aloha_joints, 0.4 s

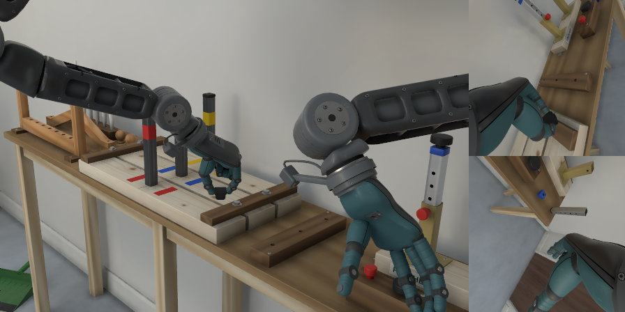R joints 0 44 -121 121 13 -104 154, -235 -245 197, -76 -10 -64, 45 -79 -41, 96, tips 15 -12 123, 21 106 124, 4 106 125, -13 107 122. L joints -36 32 -37 118 -6 -30 -23, 193 88 126, 31 13 -94, -38 93 0, 10, tips 15 -29 124, 15 -64 125, 7 -44 63, -10 -42 56. Torso joints 610. Base. Camera -816 -217 565, 91 25 -33, 27 -96 1
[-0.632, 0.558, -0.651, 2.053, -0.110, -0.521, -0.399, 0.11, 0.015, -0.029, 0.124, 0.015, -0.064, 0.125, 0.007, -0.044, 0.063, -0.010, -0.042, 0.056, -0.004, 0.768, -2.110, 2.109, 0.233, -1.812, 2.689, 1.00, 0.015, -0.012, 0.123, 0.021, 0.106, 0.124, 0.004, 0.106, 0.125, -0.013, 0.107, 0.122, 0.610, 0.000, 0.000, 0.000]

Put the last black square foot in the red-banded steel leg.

[-0.459, 0.966, -0.675, 2.284, 0.300, -0.573, -0.508, 0.00, 0.017, -0.050, 0.117, 0.018, -0.044, 0.118, 0.006, -0.044, 0.063, -0.010, -0.042, 0.057, -0.004, 0.767, -2.110, 2.109, 0.234, -1.815, 2.690, 1.00, 0.015, -0.012, 0.123, 0.021, 0.106, 0.124, 0.004, 0.106, 0.125, -0.013, 0.107, 0.122, 0.610, 0.000, 0.000, 0.000]
